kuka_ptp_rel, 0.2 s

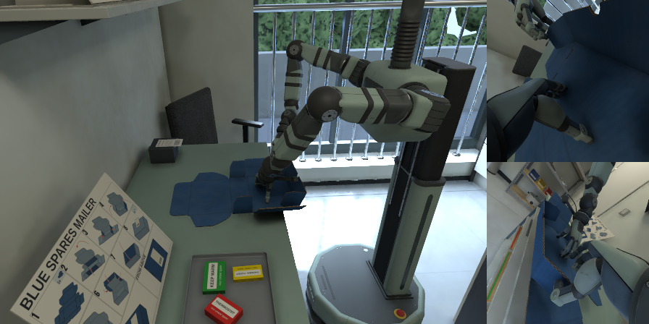R joints 113 33 4 120 -41 7 -98, 411 -119 65, 16 28 -94, 43 84 33, 32, tips 13 9 91, 13 70 91, 5 37 63, -8 34 56. L joints 104 10 22 89 -16 -10 -89, 487 33 12, 10 -2 -99, -7 100 -3, 81, tips 13 12 103, 18 -91 104, 4 -89 104, -11 -90 102. Torso joints 732. Base. Camera 599 1022 693, -3 -88 -48, -100 5 -2

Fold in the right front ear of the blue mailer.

R: PTP_REL {A1 1.07, A2 -5.27, A3 2.24, A4 -2.53, A5 3.10, A6 -3.27, A7 3.46}
R: GRIP(31.4)
L: SET_thumb({thumb_x 0.2, thumb_y -0.9, thumb_z 0.0})
L: SET_index({index_x -0.2, index_y 1.1, index_z -0.2})
L: SET_middle({middle_x -0.7, middle_y -1.1, middle_z 0.5})
